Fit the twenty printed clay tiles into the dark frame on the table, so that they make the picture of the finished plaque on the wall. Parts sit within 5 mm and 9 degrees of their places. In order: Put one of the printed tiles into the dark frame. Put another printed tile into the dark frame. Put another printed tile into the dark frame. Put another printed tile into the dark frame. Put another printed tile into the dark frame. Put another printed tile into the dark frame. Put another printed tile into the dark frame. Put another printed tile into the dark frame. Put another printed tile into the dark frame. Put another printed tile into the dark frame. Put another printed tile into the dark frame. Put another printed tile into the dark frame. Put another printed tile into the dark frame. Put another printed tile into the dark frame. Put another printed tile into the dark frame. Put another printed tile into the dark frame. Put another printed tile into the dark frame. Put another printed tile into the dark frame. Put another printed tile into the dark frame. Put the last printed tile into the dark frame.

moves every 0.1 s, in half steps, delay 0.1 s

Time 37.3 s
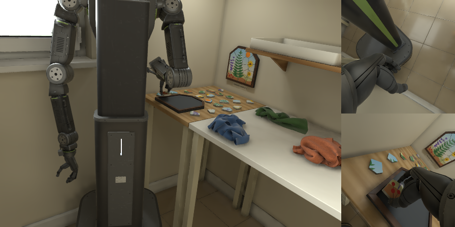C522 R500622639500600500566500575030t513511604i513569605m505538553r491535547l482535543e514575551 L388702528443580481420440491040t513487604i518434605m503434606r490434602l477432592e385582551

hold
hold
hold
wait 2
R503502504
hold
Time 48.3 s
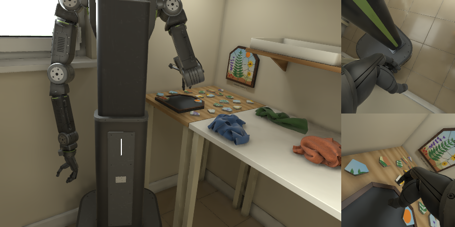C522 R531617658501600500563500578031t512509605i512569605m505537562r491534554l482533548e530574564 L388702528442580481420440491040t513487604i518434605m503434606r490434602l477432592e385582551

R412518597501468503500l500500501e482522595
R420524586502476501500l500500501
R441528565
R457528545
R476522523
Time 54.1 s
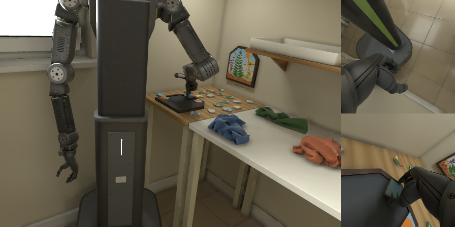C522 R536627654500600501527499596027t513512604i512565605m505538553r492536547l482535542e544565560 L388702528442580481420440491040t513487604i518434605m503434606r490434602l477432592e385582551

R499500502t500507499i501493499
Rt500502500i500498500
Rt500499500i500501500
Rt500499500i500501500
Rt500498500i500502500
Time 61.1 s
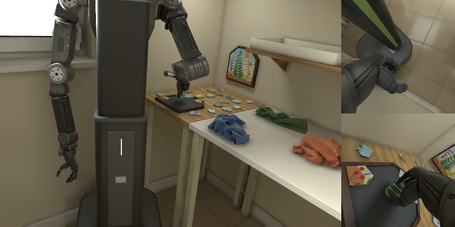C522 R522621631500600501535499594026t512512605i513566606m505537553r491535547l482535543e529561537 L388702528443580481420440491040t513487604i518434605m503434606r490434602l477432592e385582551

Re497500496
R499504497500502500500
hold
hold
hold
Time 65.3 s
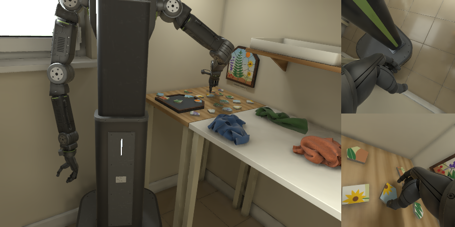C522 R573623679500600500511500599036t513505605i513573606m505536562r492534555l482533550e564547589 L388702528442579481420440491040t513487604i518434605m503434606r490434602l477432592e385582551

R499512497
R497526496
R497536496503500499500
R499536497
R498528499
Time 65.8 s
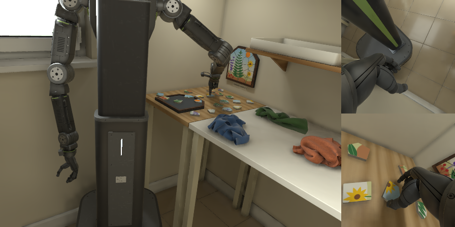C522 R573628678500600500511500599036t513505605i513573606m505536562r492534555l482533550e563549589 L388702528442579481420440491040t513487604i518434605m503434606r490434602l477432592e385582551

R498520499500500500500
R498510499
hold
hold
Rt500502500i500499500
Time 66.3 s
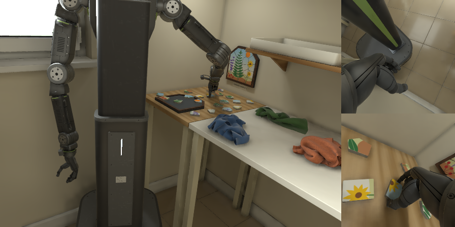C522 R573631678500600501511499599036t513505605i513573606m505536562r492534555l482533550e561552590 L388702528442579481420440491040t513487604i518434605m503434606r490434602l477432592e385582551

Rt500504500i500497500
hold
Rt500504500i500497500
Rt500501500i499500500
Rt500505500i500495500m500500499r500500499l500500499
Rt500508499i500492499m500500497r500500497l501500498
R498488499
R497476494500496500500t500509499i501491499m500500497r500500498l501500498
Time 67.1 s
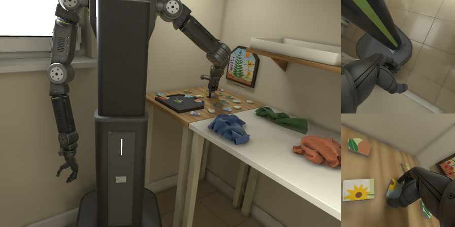C522 R573631678500600500511500599031t513509605i513570605m505536560r492534553l482533548e561552590 L388702528442579481420440491040t513487604i518434605m503434606r490434602l477432592e385582551

R492456482500490500500t500510499i501490499m500500497r500500498l500500498
R484442466500482500500r500500498
R475440447500470500500m500500497r500500498l500500498
R465444430500460500500
R458456419500454500500m500500498r500500498l500501498
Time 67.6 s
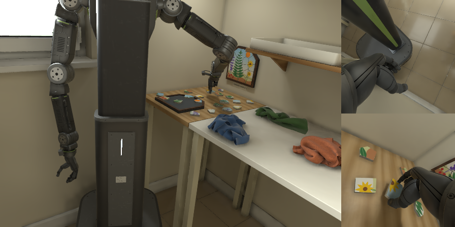C522 R571623674500600501503499600031t513509604i513569605m505536556r492534551l482533546e567543585 L388702528442579481420440491040t513487604i518434605m503434606r490434602l477432592e385582551

R454468415499452502500e529424456
R453478412499452502500m500501498r500501498e508466436
R453484408499452502500e487508413
R453490403500452500500e470534397
R453496399500452500500e457546392
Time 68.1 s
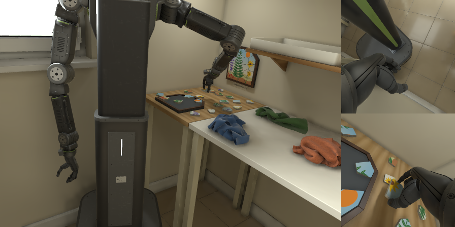C522 R562617656500600501470500595031t513509604i513569605m505537553r492535548l482534544e572531573 L388702528442579481420440491040t513487604i518434605m503434606r490434602l477432592e385582551

R451504390500452500500r500501499l500501499e444554391
R448512387499454502500e430558395
R450522392499464502500e422558402
R454530406499474502500e419556416
R465536430e426554440
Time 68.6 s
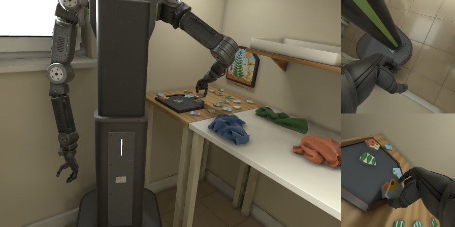C522 R552618632500600501440499580031t513509604i513569605m505537553r492536547l482535543e560541551 L388702528442580481420440491040t513487604i518434605m503434606r490434602l477432592e385582551

R475536454e438548463
R486526476e460534482
hold
hold
hold
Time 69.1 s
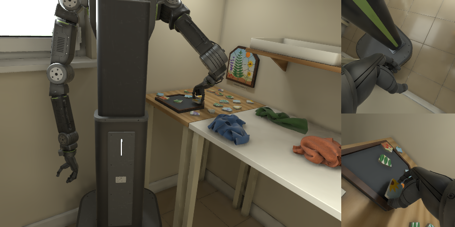C522 R548624624500600501436499577031t513509604i513569605m505537553r492536547l482535543e548550543 L388702528442580481420440491040t513487604i518434605m503434606r490434602l477432592e385582551

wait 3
R499500502
hold
hold
R497504501502500497500
R497508501503500495500
R497512501
R497512501
R499510502
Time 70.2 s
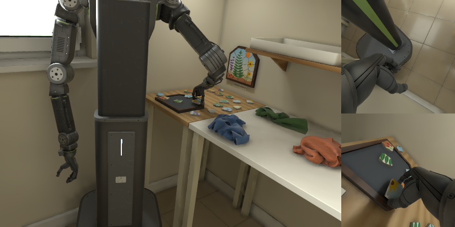C522 R548625624502600501436500577031t513509604i513569605m505537553r492536547l482535543e548551543 L388702528442580481420440491040t513487604i518434605m503434606r490434602l477432592e385582551

R498506503
R496504503
R497504501
hold
R500502500t500508500i500493500
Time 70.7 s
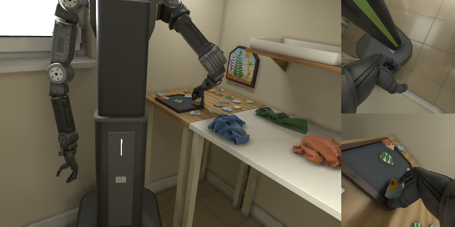C522 R548627625502600502436500577031t513509604i513569605m505537553r492536547l482535543e547552543 L388702528442579481420440491040t513487604i518434605m503434606r490434602l477432592e385582551

Rt500503500i500498500
Rt500499500i500501500
Rt500498500i500501500
Rt500498500i500501500
Rt500498500i500501500
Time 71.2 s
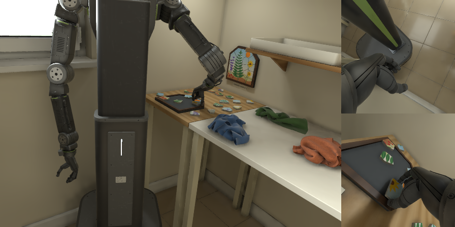C522 R548627625502600502436500577033t513508604i513571605m505537553r492536547l482535543e547552543 L388702528442580481420440491040t513487604i518434605m503434606r490434602l477432592e385582551

R499496502
R498486503
R498472512m500500502r500500501l500500501
R493458533m500500505r500500503l500499503
R489452560i500501500m500499506r500499503l500499502
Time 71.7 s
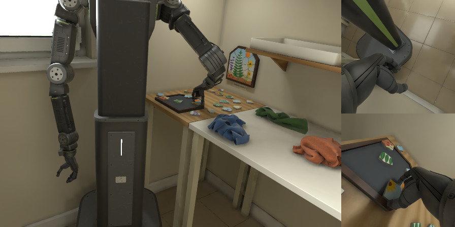C522 R548626625502600502436500577035t513506604i513572605m505537553r492536547l482535543e548551543 L388702528442579481420440491040t513487604i518434605m503434606r490434602l477432592e385582551

R484456594m500499506r500498505l501499504
R481464620500502500500m500500504r500499504l500500503
R479474637500506500500
R479484644500512500500m500500501r500500502l500500501
R478494646500520500500m500500501r500500502l501499502
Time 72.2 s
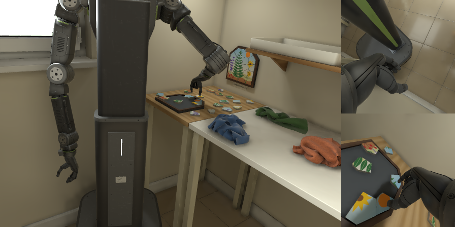C522 R545617644502600501437500578036t513506604i512573605m505537561r492534553l482534548e554554557 L388702528442580481420440491040t513487604i518434605m503434606r490434602l477432592e385582551

R478500646500524500500
R477506645500528500500
R476512642502532501500
R477518632502532501500
R480522615502530501500
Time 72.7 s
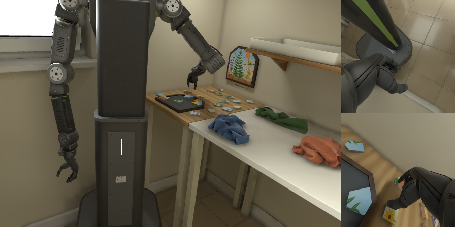C522 R541618674501600500451501587036t513506604i513573605m505537562r492534555l482533550e553561582 L388702528442580481420440491040t513487604i518434605m503434606r490434602l477432592e385582551

R484524587502524501500
R487526561500516500500
R492518535500510500500
hold
R498502503503502499500
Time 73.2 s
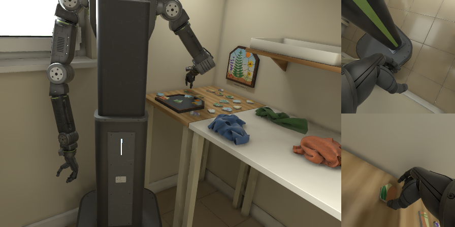C522 R538623692500600499466501594036t513506604i513573605m505537562r492534555l482533550e546566599 L388702528442579481420440491040t513487604i518434605m503434606r490434602l477432592e385582551

hold
hold
hold
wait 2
R497498496
hold
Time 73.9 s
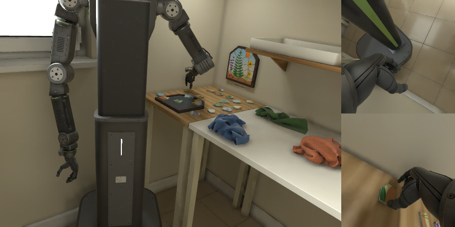C522 R538624693500600500466500594036t513506604i513573605m505537562r492534555l482533550e545567599 L388702528442579481420440491040t513487604i518434605m503434606r490434602l477432592e385582551

hold
hold
R499514497
R500528496499498502500
R500536496
R499536497
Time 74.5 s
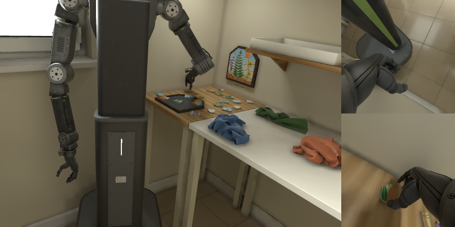C522 R538625692500600500466500594036t513506604i513573605m505537562r492534555l482533550e544567599 L388702528442579481420440491040t513487604i518434605m503434606r490434602l477432592e385582551

R499530497
R498522499
hold
hold
hold
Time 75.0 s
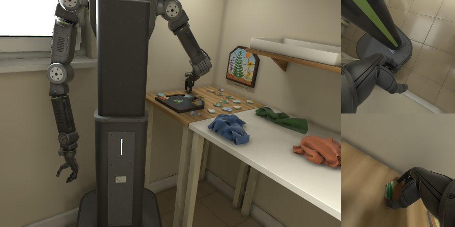C522 R538631692499600500465500594036t513506604i513573605m505537562r492534555l482533550e543568600 L388702528442579481420440491040t513487604i518434605m503434606r490434602l477432592e385582551

Rt500503500i500497500
Rt500505500i500495500
Rt500505500i500495500
Rt500501500i500499500
Rt500505500i500495500m500500499r500500499
Rt500509499i501490499m500500497r500500497l500500498
R499496497
R501488498t500510499i501490499m500500497
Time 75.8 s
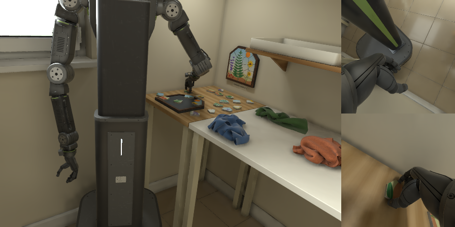C522 R538632692500600500466500594031t513509604i513569605m505537560r492534553l482533549e542568600 L388702528442579481420440491040t513487604i518434605m503434606r490434602l477432592e385582551

R504474497m500500497r500500498l501500498
R513454493r500500498e515492485
R525438489501506498500m500500497r500500498l500500498
R539438483500518500500
R547450481500534500500t501510500m500500498r500500498l500500498
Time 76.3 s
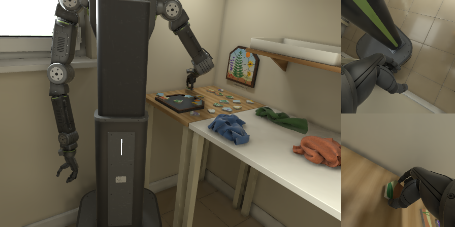C522 R540625691500600500466500594031t512509604i513569605m505537556r492534551l483533546e545567598 L388702528442579481420440491040t513487604i518434605m503434606r490434602l477432592e385582551

R548466479500544500500m500500498r500500498
R543478480500548500500
R539486483500548500500
R534490484500548500500m500501499r499501499l500501499
R534494484499550497500
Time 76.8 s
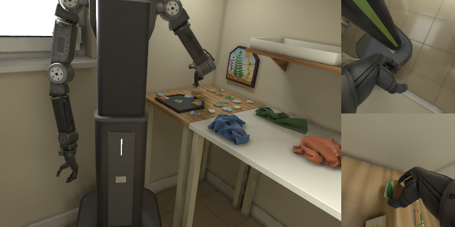C522 R550618687499600500498500600031t513509605i513569605m505537554r492534549l482533544e546567591 L388702528442579481420440491040t513487604i518434605m503434606r490434602l477432592e385582551

R533496486499550497500
R533498486499550497500
R530502487500550500500t501510499r500501499l500501499
R528502486500550500500
R528504486500550500500
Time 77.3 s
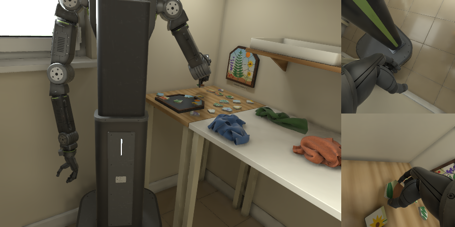C522 R558618684499600500533500594031t513509605i513569605m505538553r491535547l482535543e541571588 L388702528442579481420440491040t513487604i518434605m503434606r490434602l477432592e385582551

R527504488499548497500
R527506488499548497500
R527508488499548497500
R527508488501550498500
R526512487500550500500
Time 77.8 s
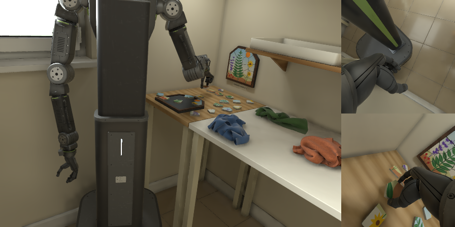C522 R563619682500600500561500579031t513509605i513569605m505538553r491535547l482535543e533575590 L388702528442579481420440491040t513487604i518434605m503434606r490434602l477432592e385582551

R525512489500550500500
R525514489498548499500
R524516490498548499500
R524520490498546499500
R518522492498540499500
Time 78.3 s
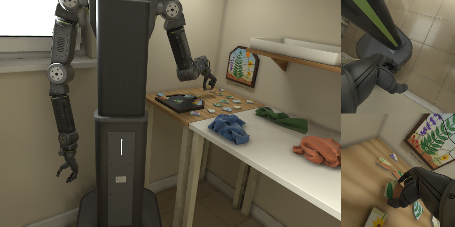C522 R570622679499600500587501550031t513509605i513569605m505538553r491535547l482535543e526578595 L388702528442579481420440491040t513487604i518434605m503434606r490434602l477432592e385582551

R515524494499532497500
R510526494499522497500
R505518496
R502510497500506500500
hold
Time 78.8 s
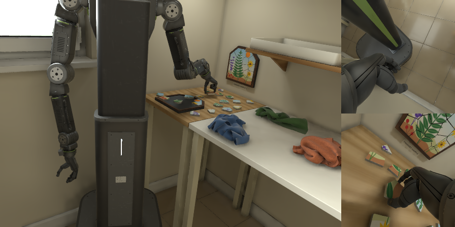C522 R573627678500600499595500533031t513509605i513569605m505538553r491535547l482535543e523578600 L388702528442579481420440491040t513487604i518434605m503434606r490434602l477432592e385582551

hold
hold
R498502499498500499500
R498508499
R500514500
R500516500
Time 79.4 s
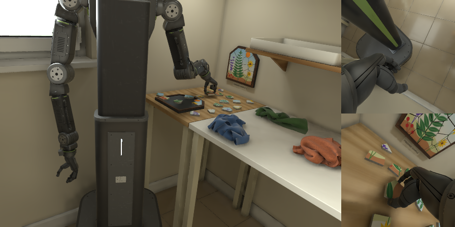C522 R573628678500600499595500532031t513509605i513569605m505538553r491535547l482535543e523578600 L388702528442579481420440491040t513487604i518434605m503434606r490434602l477432592e385582551

R500516500
R498512499
R498508499
Rt500508500i501493500r500501500
R499502497t500503500i500498500r500501500
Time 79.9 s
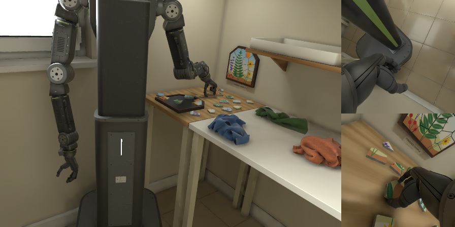C522 R573631678500600499595500532031t513509605i513569605m505538553r492535547l482535543e523578601 L388702528442579481420440491040t513487604i518434605m503434606r490434602l477432592e385582551

Rt500499500i500501500r500499500
Rt500499500i500501500r500499500
R498496499t500498500i500501500
R498484499i500501500
R495468497
R483448490500496500500
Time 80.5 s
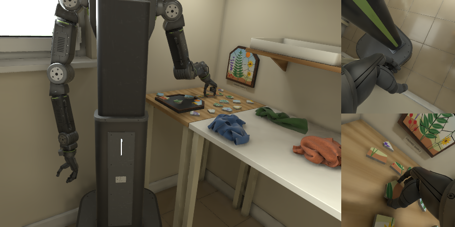C522 R573631678500600499595500532035t513507605i513571605m505538553r492535547l482535542e522578601 L388702528442579481420440491040t513487604i518434605m503434606r490434602l477432592e385582551

R467432482500490500500t500501500i500499500m500499509r500499508l501498508
R445438472500478500500t500504500i500495500l501498507
R429454463500466500500t500501500i500499500l500499506
R427482462502458501500i500501500
R434502466502460501500m500500501r500500501
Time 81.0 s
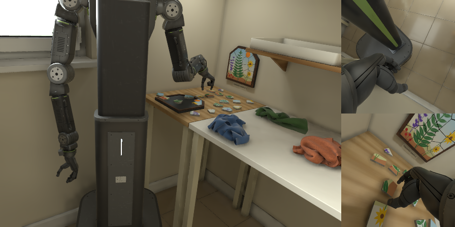C522 R565620675501600499591500541031t513509605i513568605m505537561r492534555l482533549e521580593 L388702528442579481420440491040t513487604i518434605m503434606r490434602l477432592e385582551

R450520475502468501500
R466528483501476503500
R482524492
hold
R497504498500498500500
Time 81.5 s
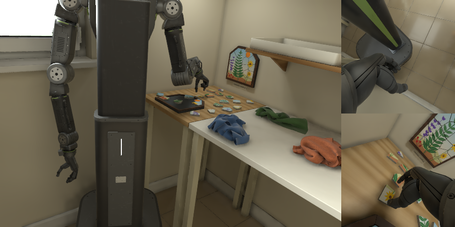C522 R555622670500600500580500560033t513508605i513570605m505537562r492534555l482533550e520581582 L388702528442580481420440491040t513487604i518434605m503434606r490434602l477432592e385582551

hold
hold
hold
R499514497
R499530497
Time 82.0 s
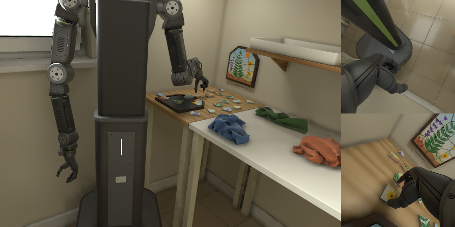C522 R555623670500600500579500561033t513508605i513570605m505537562r492534555l482533550e519581581 L388702528442580481420440491040t513487604i518434605m503434606r490434602l477432592e385582551

R499540497e503500499
R500538500
R500530500
R500522500
R498514499
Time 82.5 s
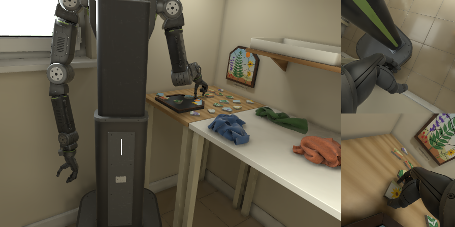C522 R555630669500600500579500561033t513508605i513570605m505537562r492534555l482533550e519581581 L388702528442580481420440491040t513487604i518434605m503434606r490434602l477432592e385582551

hold
hold
Rt500502500i500497500
Rt500504500i500495500
Ri500495500
Rt500504500i500495500
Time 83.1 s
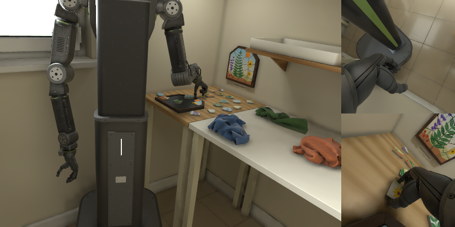C522 R555632669500600500579500561031t513509605i513568605m505537562r492534555l482533550e519581581 L388702528442580481420440491040t513487604i518434605m503434606r490434602l477432592e385582551

Rt500502500i500498500
Rt500507499i501494499m500500498r500500498l500500498
R500498500t500509499i501491499m500500497l501500498
R500488500t500509499i501492499r500500497l501500498
R501480498500498500500t500510499i500490499m500500497l501500498
R501478498500488500500r500500498
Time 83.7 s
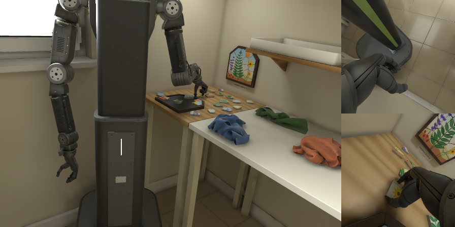C522 R555631669500600500579500561028t513510604i513566605m505537560r492534553l483533548e519581581 L388702528442580481420440491040t513487604i518434605m503434606r490434602l477432592e385582551

R501484498500478500500i501490499m500500497r500500498l500500498
R500490500500468500500
R500494500500460500500m500500497r500500498l500500498
R500496500500454500500
R501496498500452500500t501510499m500500498r500500498l500501498
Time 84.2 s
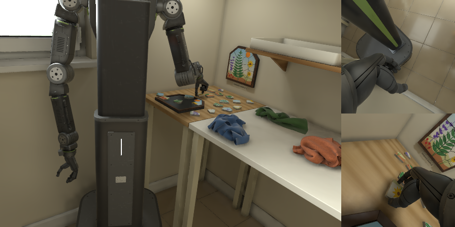C522 R555628669500600500569500573028t513510604i513565605m505537556r492534550l482533546e525579578 L388702528442580481420440491040t513487604i518434605m503434606r490434602l477432592e385582551

R501496498500452500500
R501496498500452500500
R500496500500452500500m500501499r500501499l500501499
R500496500501452503500
R498496499501452503500
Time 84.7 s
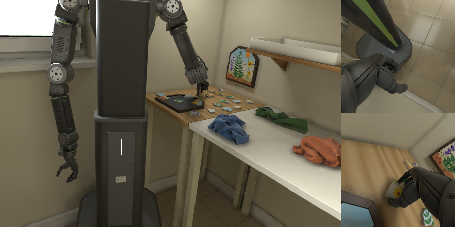C522 R555628669501600500543500590028t513511604i513565605m505537554r492534548l482534544e537573574 L388702528442580481420440491040t513487604i518434605m503434606r490434602l477432592e385582551

R499498497499452502500
R500498500500452500500r499501499
R500498500500452500500
R500496500500452500500
R500496500499452502500
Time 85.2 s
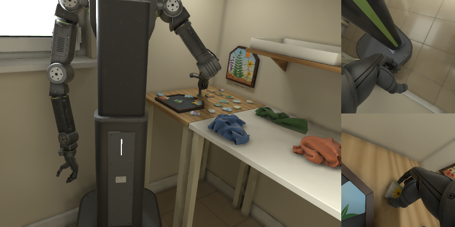C522 R555628669501600500506500600028t513511604i513565605m505538553r491535547l482535543e550564575 L388702528442579481420440491040t513487604i518434605m503434606r490434602l477432592e385582551

R500496500501452503500
R500498500502452501500
R501498498500452500500
R501496498500454500500
R500496500500456500500
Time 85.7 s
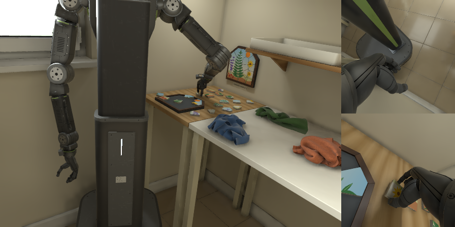C522 R555628669500600500471500596028t513511604i513565605m505538553r491535547l482535543e560553580 L388702528442579481420440491040t513487604i518434605m503434606r490434602l477432592e385582551

R497496501502460501500
R497498501502468501500
R498498499500476500500
hold
hold
